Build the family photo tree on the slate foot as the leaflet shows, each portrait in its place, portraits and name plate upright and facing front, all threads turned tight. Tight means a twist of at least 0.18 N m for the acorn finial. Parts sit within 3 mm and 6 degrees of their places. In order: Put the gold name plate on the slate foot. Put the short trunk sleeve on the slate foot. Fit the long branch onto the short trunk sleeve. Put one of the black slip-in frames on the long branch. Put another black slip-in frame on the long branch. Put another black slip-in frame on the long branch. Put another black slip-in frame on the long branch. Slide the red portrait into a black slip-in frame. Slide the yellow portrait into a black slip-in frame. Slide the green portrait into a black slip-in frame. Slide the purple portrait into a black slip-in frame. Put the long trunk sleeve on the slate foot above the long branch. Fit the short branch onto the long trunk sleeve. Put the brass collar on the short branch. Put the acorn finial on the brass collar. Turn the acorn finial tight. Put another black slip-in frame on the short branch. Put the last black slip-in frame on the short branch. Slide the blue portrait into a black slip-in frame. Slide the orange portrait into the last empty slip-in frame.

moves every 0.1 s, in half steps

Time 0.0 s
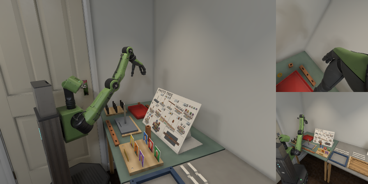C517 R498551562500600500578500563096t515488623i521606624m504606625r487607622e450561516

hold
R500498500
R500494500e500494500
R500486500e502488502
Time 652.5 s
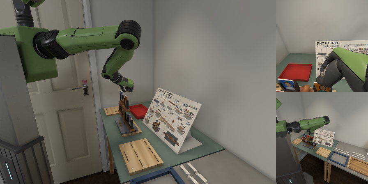C517 R479565485491582557599499517008t515531624i516563625m507544574r490540566e491486402

R513458524517502494500
R510470519515502496500
R506480515510502497500
hold
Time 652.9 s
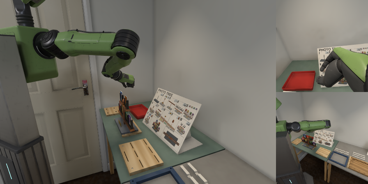C517 R482557490495576565599494515008t515531624i516563625m507544574r490540566e488495394

hold
hold
hold
hold
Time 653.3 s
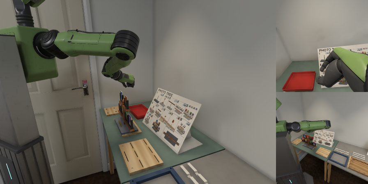C517 R482557490495576565599494515008t515531624i516563625m507544574r490540566e488496393

hold
hold
hold
hold
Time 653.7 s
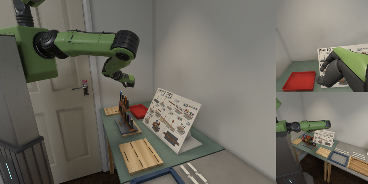C517 R482557490495576565599494515008t515531624i516563625m507544574r490540566e488496393

hold
hold
hold
hold
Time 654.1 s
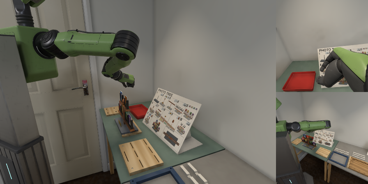C517 R482557490495576565599494515008t515531624i516563625m507544574r490540566e488496393

done
